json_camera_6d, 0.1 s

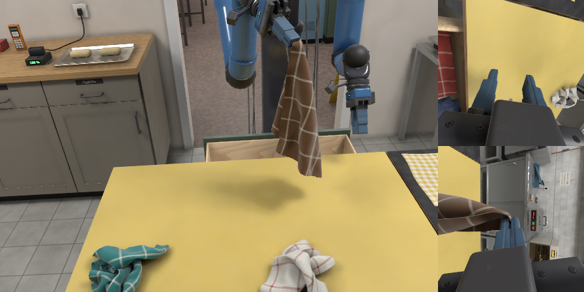R 168 -247 910, 45 75 -48, 12 -59 -80, 3. L 430 -48 1199, 6 100 2, -4 2 -100, 40. Base. Camera 1547, -7 -84 -54
{"right": {"position": [0.168, -0.247, 0.910], "rotation": [0.885, -0.302, 0.353, 0.120, -0.586, -0.801], "gripper": 0.003}, "left": {"position": [0.430, -0.048, 1.199], "rotation": [0.997, -0.059, -0.045, -0.044, 0.022, -0.999], "gripper": 0.040}, "base": [0.000, 0.000, 0.000]}

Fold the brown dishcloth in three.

{"right": {"position": [0.168, -0.246, 0.910], "rotation": [0.886, -0.302, 0.353, 0.119, -0.586, -0.801], "gripper": 0.005}, "left": {"position": [0.430, -0.049, 1.199], "rotation": [0.997, -0.059, -0.045, -0.044, 0.022, -0.999], "gripper": 0.040}, "base": [0.000, 0.000, 0.000]}
